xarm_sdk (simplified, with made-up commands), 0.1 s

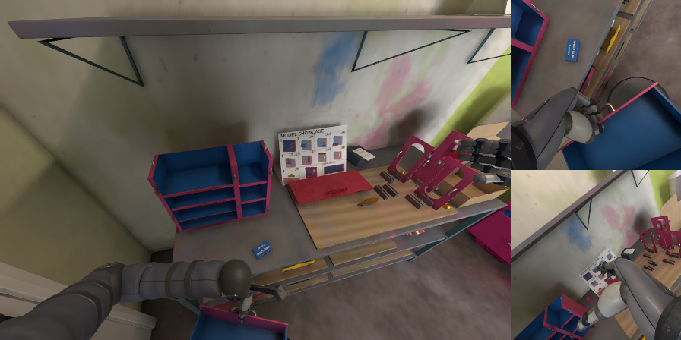R 366 -367 1386, 52 78 -33, 82 -57 -4, 96, tips 15 -12 123, 21 106 124, 4 106 125, -13 107 122, -28 104 102. L 212 41 928, -58 11 -81, -80 14 59, 2, tips 16 -34 124, 24 -50 124, 9 -52 124, -10 -43 56, -22 -42 51. Base. Camera 133 2 1569, 73 2 -68, 3 -100 0
right.set_servo_cartesian([365.9, -367.0, 1385.8, -173.3, -70.6, 49.1])
right.set_gripper_position(850)
right.move_thumb(14.9, -12.1, 123.0)
right.move_index(21.1, 105.6, 124.2)
right.move_middle(3.9, 106.3, 125.3)
right.move_ring(-12.5, 106.7, 121.6)
right.move_little(-28.2, 104.4, 102.2)
left.set_servo_cartesian([211.8, 41.1, 927.7, 143.8, 0.6, -100.3])
left.set_gripper_position(14)
left.move_thumb(15.7, -34.4, 123.7)
left.move_index(23.6, -50.4, 123.7)
left.move_middle(8.8, -51.7, 124.4)
left.move_ring(-10.0, -43.2, 55.6)
left.move_little(-21.9, -41.6, 50.7)
base.move(0.0, 0.0, 0.0)

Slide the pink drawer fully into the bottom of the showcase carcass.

right.set_servo_cartesian([365.7, -367.0, 1385.9, -173.4, -70.6, 49.2])
right.move_thumb(14.9, -12.0, 123.1)
left.set_servo_cartesian([213.8, 43.4, 929.7, 143.3, 0.5, -102.3])
left.set_gripper_position(0)
left.move_thumb(15.9, -54.1, 115.8)
left.move_index(21.3, -43.6, 121.1)
left.move_middle(4.6, -38.8, 117.4)
left.move_ring(-10.4, -42.6, 55.7)
left.move_little(-21.5, -41.6, 50.7)
